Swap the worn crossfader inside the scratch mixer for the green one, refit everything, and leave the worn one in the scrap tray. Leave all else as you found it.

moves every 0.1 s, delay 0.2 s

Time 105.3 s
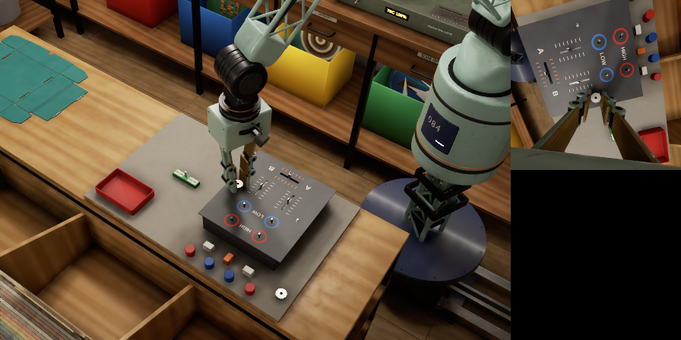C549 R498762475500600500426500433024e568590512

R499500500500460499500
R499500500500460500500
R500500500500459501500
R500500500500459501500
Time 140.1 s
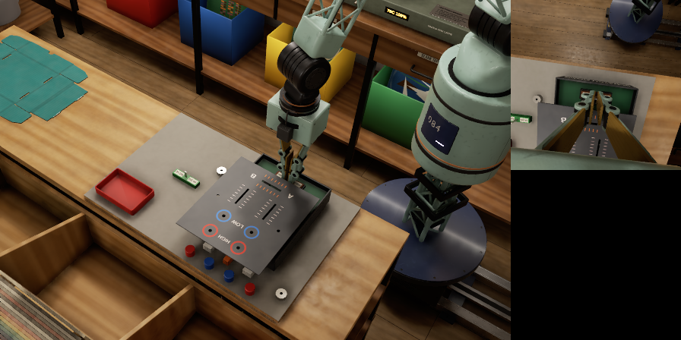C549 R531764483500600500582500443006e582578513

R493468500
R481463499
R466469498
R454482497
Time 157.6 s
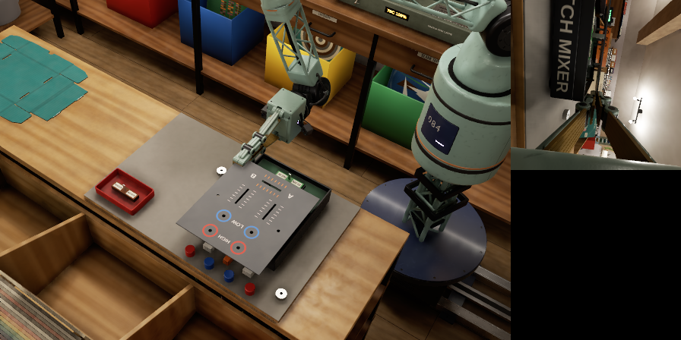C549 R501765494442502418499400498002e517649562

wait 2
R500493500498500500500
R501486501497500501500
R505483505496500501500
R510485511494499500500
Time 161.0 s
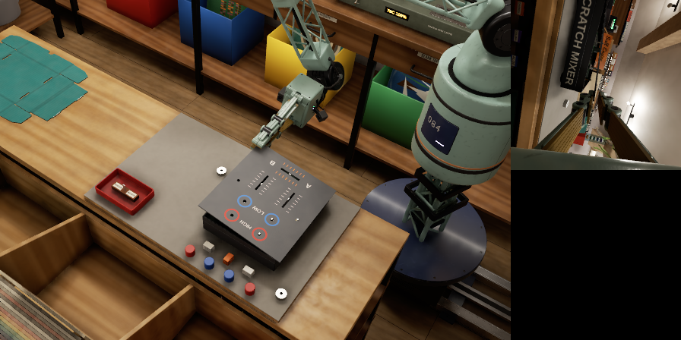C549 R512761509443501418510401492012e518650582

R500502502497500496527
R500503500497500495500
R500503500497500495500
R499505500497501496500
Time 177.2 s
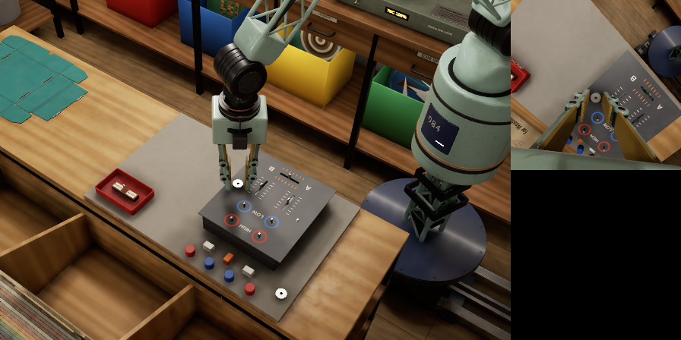C549 R498762475500600500598500520033e568590512

R500500500500459500500
R500500500500460500500
R500500500500460500500
R500500500500459500500
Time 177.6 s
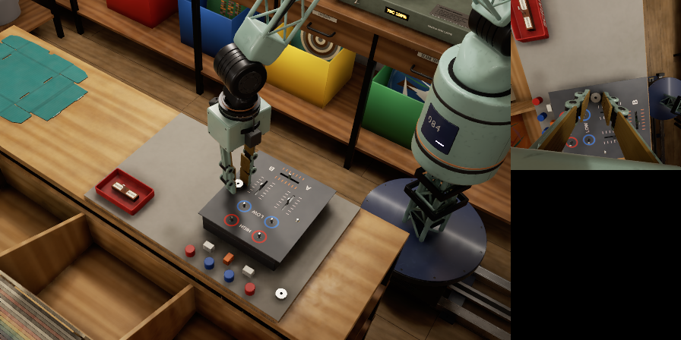C549 R498762475500600500568500573033e568590512

R500500500500459500500
R500500500500460500500
R500500500500460500500
R500500500500469500467
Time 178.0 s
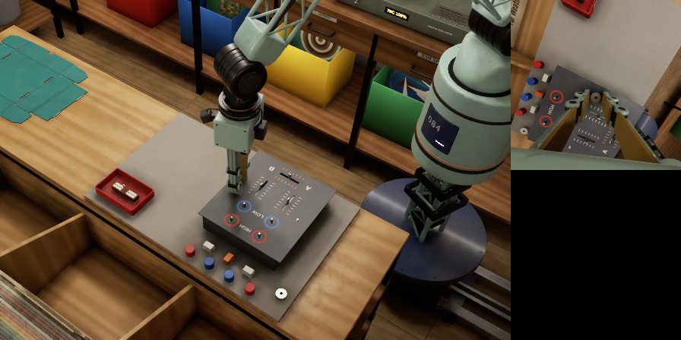C549 R498762475500600500514500599033e568590512

R500500500500500500500
R500500500500529500500
R500500500500540500500
R500500500500541500500
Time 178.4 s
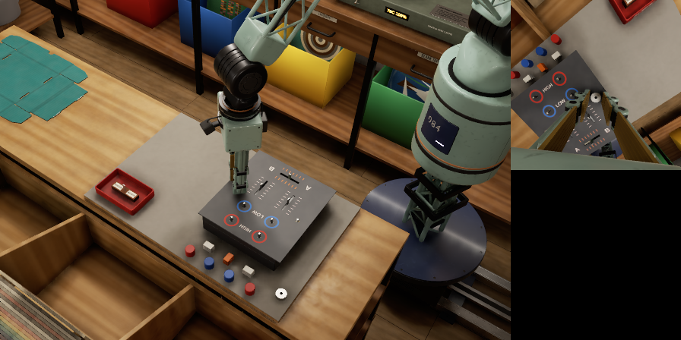C549 R498762475500600500500500600025e568590512

R500500500500541500500
R500500500500541500500
R500500500500541500500
R500500501500541500500
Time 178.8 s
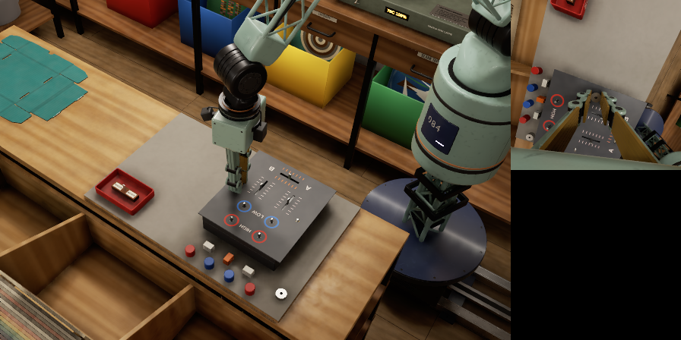C549 R498762475500600500552500585025e568590512

R500500501500541500500
R500500501500541500500
R500500500500540500500
R500500500500540500500
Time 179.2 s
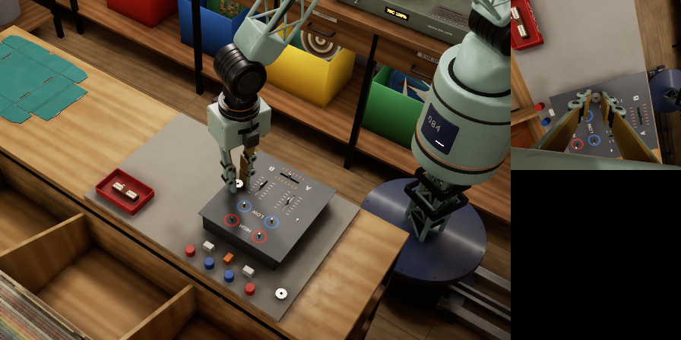C549 R498762475500600500592500539025e568590512

R500500500500541500500
R500500501500541500500
R500500501500541500500
R500500501501540500500
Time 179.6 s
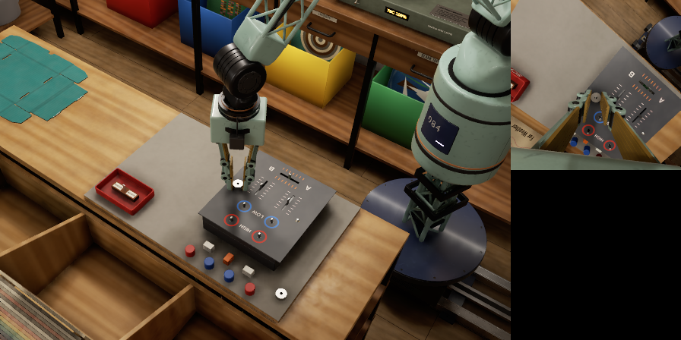C549 R498762475500600500596500471025e568590512

R500500500501540500500
R500500500500541500500
R501500501500541501500
R500500501500540500500
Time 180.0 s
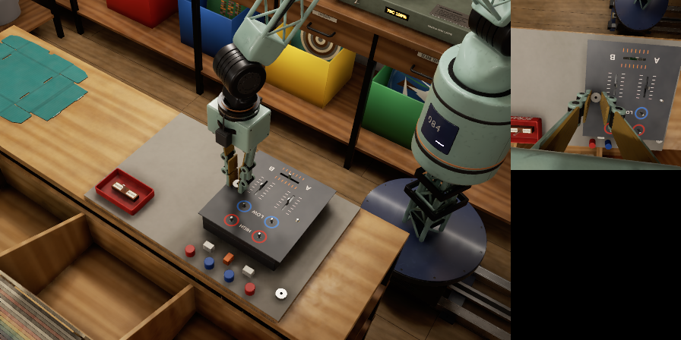C549 R498762475501600500567500426025e568590512

R500500500501540500500
R500500500501541499500
R501500500500541500500
R500500501500541500500
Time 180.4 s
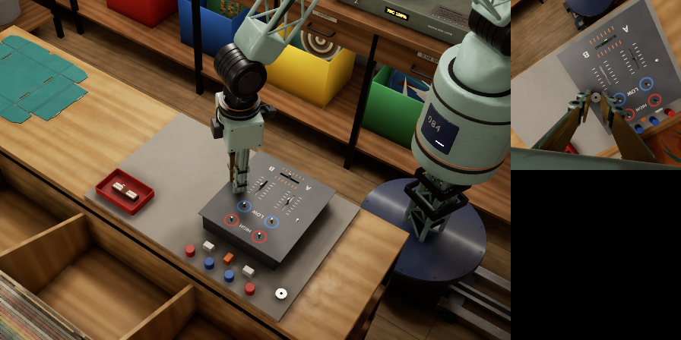C549 R498762475500600500512500401025e568590512

R500500500500541500500
R500500500500540500500
R501500500500540500500
R500500500500541500500
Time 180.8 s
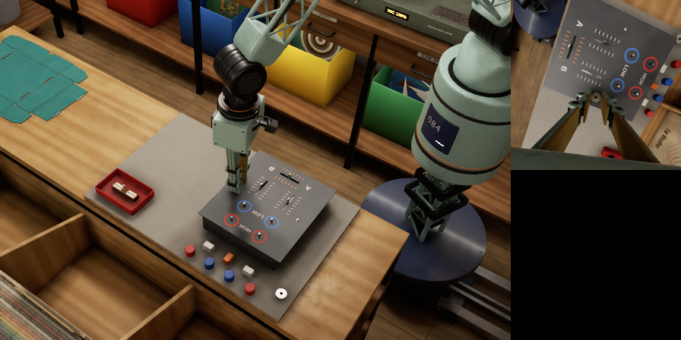C549 R498762475500600500452500412025e568590512

R500500500500541500500
R500500500500541500500
R500500500500541500500
R500500500500541500500
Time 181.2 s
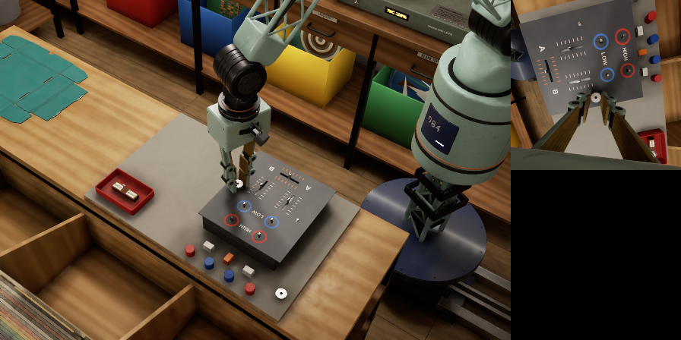C549 R498762475500600500410500456025e568590512

R500500500500540500500
R500500500500540500500
R500500500500541500500
R500500500500541500500
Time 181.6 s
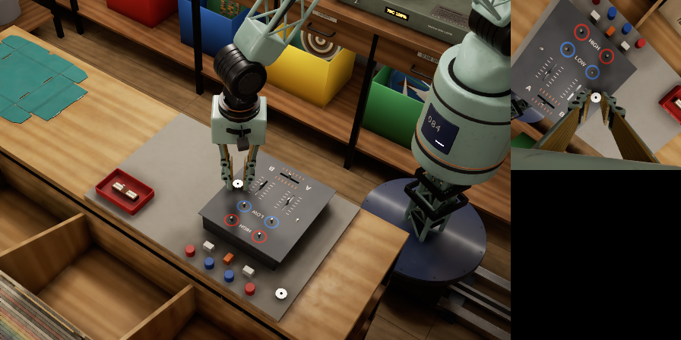C549 R498762475500600500403500524025e568590512

R500500500500540500500
R500500500500532500500
R500500500500517500500
hold
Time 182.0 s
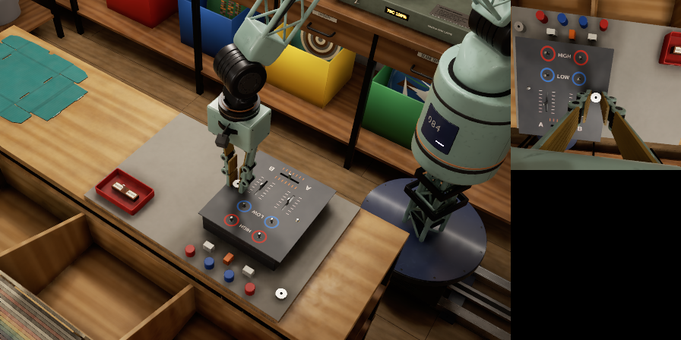C549 R498762475501600500431500572025e568590512

hold
R500500500500483500510
R500500500500466500508
R500500500500459500500
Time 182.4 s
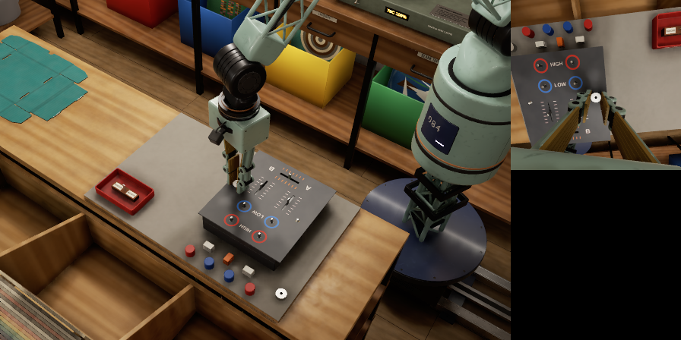C549 R498762475500600500432500573025e568590512

R500500500500459500500
R500500500500459500500
R500500500500459500500
R500500500500459500500
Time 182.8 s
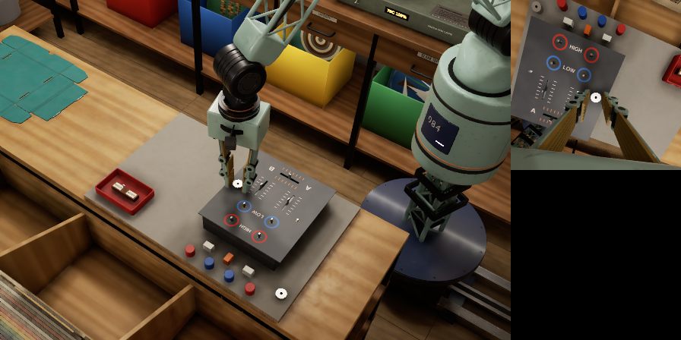C549 R498762475500600500402500521033e568590512

R500499500500460500500
R500500500500460500500
R500500500500459500500
R500500500500459500500
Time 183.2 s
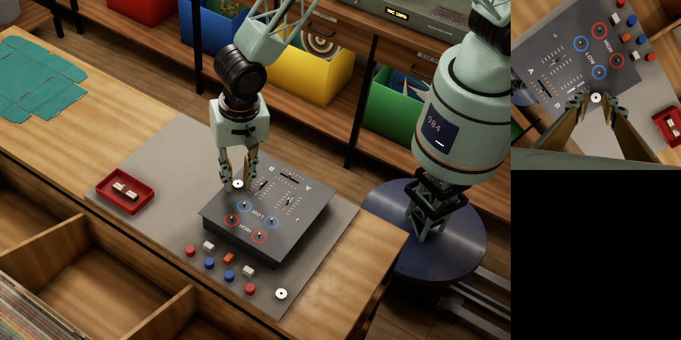C549 R498762475500600500408500461033e568590512

R500500500500460500500
R500500500500460500500
R500500500500459500500
R500500500500459500500
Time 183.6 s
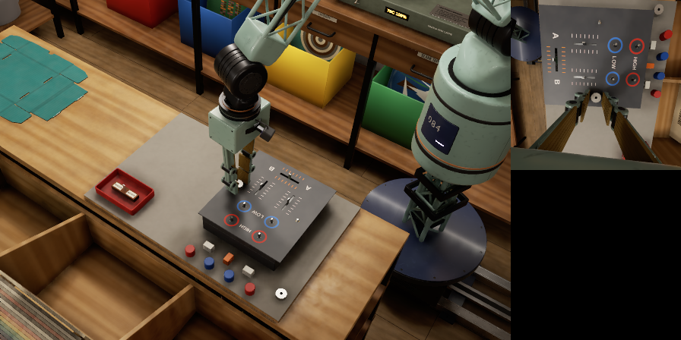C549 R498762475500600500454500411033e568590512

R500500500500459500500
R500500500500460499500
R500499500500460500500
R499500500500460500500
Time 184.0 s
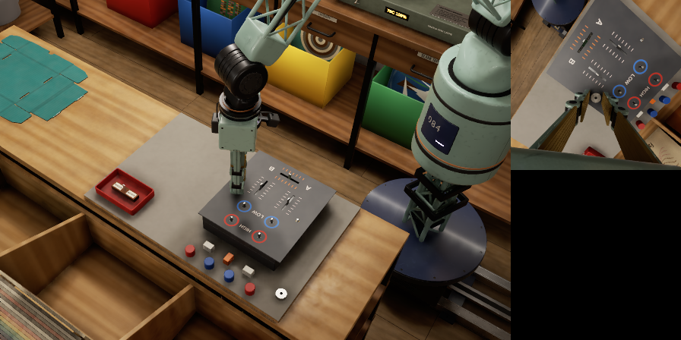C549 R498762475500600500507500400033e568590512

R500500500500459500500
R500500500500459500500
R500500500500460500500
R500500500500460500500
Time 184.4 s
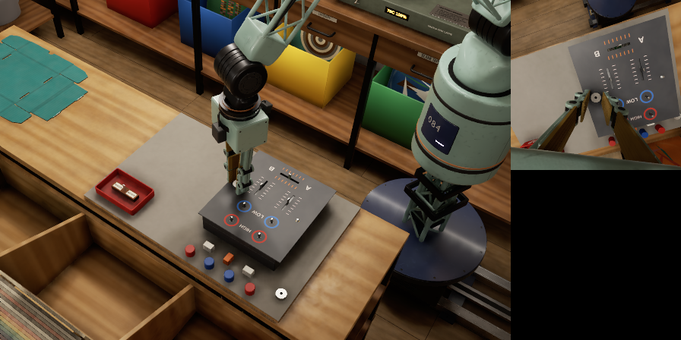C549 R498762475500600500563500423033e568590512

R500501500500459500500
R500500500500459500500
R500500500500460500500
R500500500500460500500
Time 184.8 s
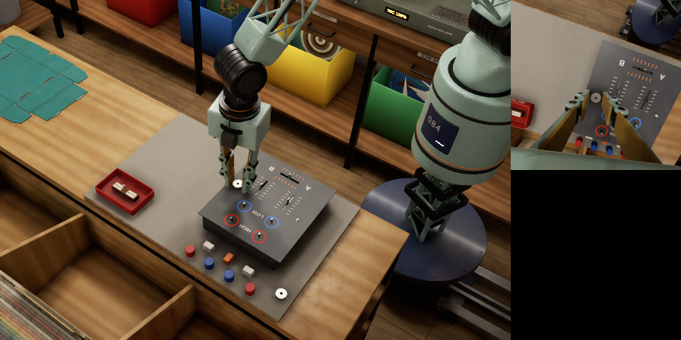C549 R498762475500600500596500474033e568590512

R500500500500459500500
R500500500500459500500
R500500500500460500500
R500500500500460500500
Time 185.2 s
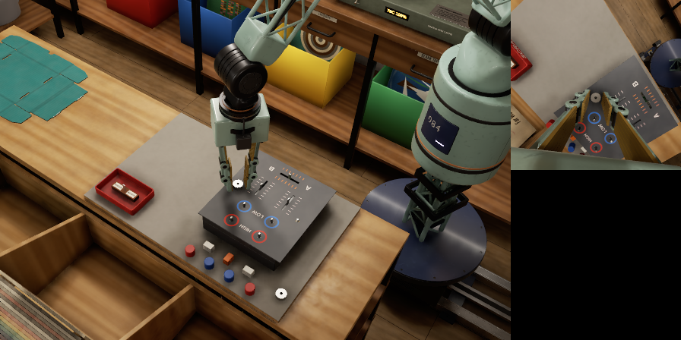C549 R498762475500600500591500542033e568590512

R500500500500459500500
R500500500500459500500
R500500500500460500500
R500500500500460500500
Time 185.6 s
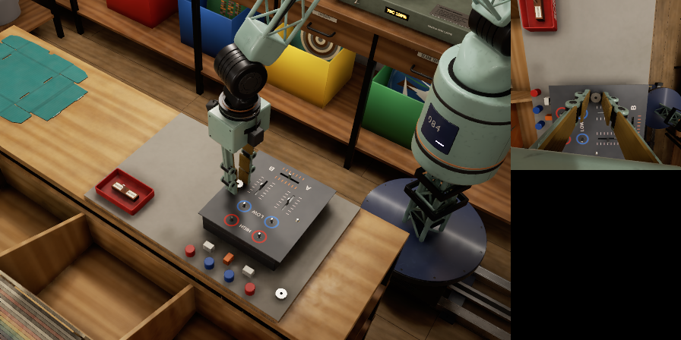C549 R498762475500600500550500587033e568590512

R500500500500460500500
R500500500500460500500
R500500500500469500467
R500500500500500500500
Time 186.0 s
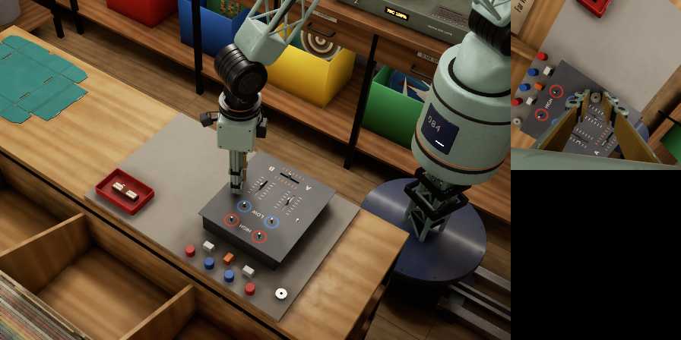C549 R498762475500600500492500600033e568590512

R500500500500529500500
R500500500500540500500
R500500500500541500500
R500500500500541500500
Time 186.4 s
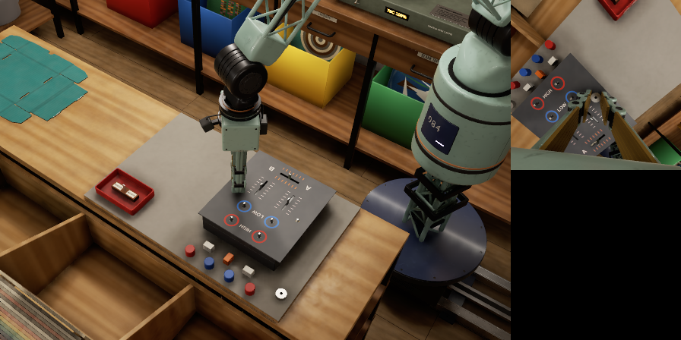C549 R498762475500600500509500600025e568590512

R500500500500541500500
R500500500500541500500
R500500500500541500500
R500500501500541500500
